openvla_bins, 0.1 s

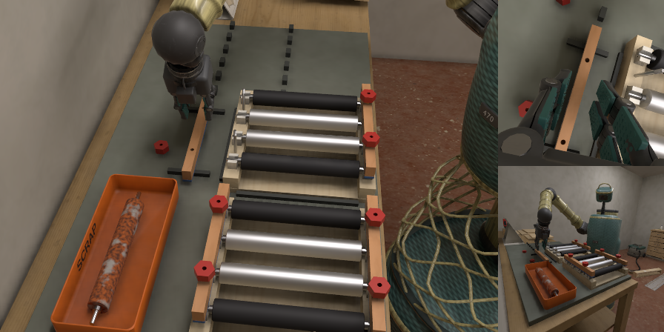R -105 -123 1148, 5 38 92, 100 6 -7, 36. Base. Camera 814, 0 -73 -69

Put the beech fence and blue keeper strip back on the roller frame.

128 128 128 128 128 128 82 128 128 128
